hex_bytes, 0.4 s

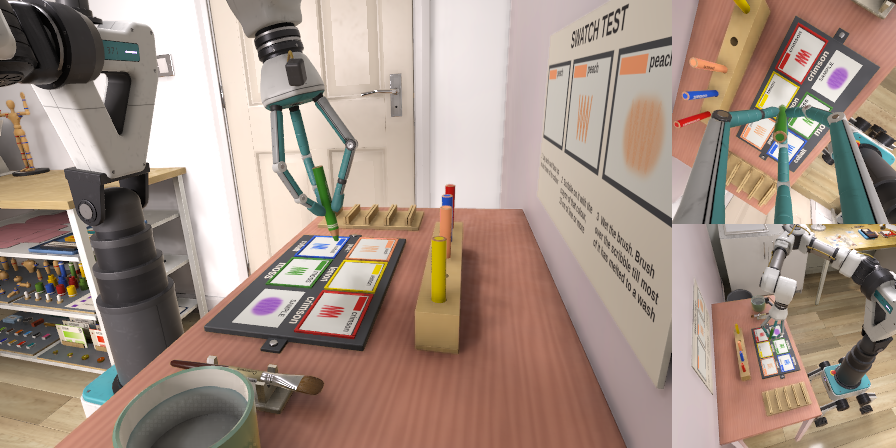R -26 148 545, 19 98 -8, -93 21 29, 9, tips 0 -15 198, 8 4 198, -9 4 198. Camera 1024, -2 31 95, 100 7 0

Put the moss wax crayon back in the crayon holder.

9963B18FF81D8077FFEE3800800800800800800800800800
